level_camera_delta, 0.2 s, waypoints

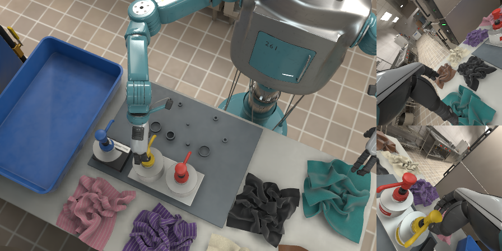R -137 1062 342, -1 100 0, -14 0 -99, 32, tips 14 21 125, 24 68 125, 6 69 126. L 500 955 304, 0 100 0, 43 0 91, 96, tips 15 12 123, 21 -106 124, 4 -106 125. Base. Camera 2198, 0 93 37, 100 0 0

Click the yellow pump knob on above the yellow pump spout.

R500500500500500500506t500496500i500505500m500505500 L500500500 B500500500
